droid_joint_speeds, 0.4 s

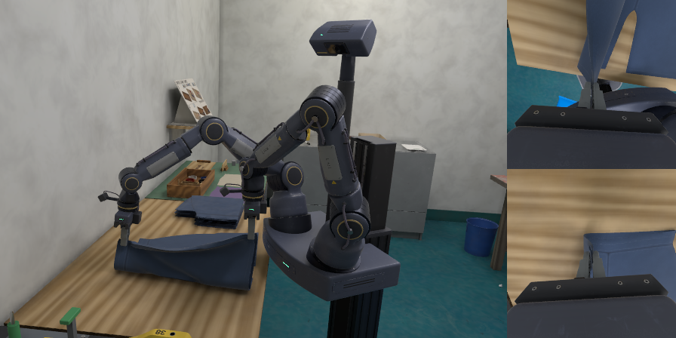R joints -9 58 -20 63 -8 53 26, 644 -238 112, 12 -6 -99, -40 -92 1, 5. L joints -31 28 18 122 -28 50 47, 279 2 190, 0 0 -100, -39 -92 0, 3. Torso joints 553. Base. Camera 725 1046 716, -38 -89 -26, -92 38 4

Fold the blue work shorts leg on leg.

[0.00, 0.01, 0.00, -0.01, 0.00, 0.01, 0.00, 1.00, 0.00, 0.01, 0.00, -0.01, 0.00, 0.00, 0.00, 0.95, 0.000, -0.107, -0.259, 0.131]
